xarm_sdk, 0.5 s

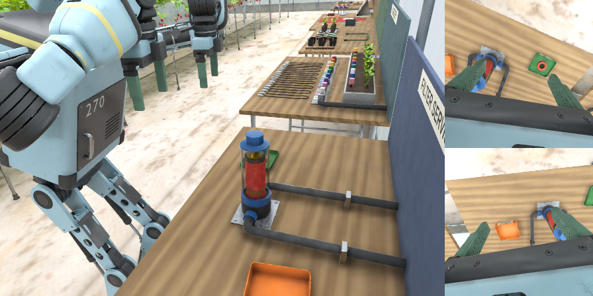R 379 -209 430, 0 0 -100, 0 100 0, 110. L 427 76 386, 0 0 -100, 0 100 0, 110. Base. Camera 705 -819 648, -24 85 -47, 97 24 -7
right.set_servo_cartesian([379.1, -208.6, 430.5, 179.9, 0.0, -180.0])
right.set_gripper_position(850)
left.set_servo_cartesian([426.9, 76.0, 385.8, -180.0, -0.1, -179.9])
left.set_gripper_position(850)
base.move(0.0, 0.0, 0.0)

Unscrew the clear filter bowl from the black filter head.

right.set_servo_cartesian([378.3, -209.9, 431.1, 179.9, 0.0, -180.0])
left.set_servo_cartesian([426.0, 75.0, 387.0, -180.0, 0.0, -179.9])
base.move(46.3, 35.2, -7.5)
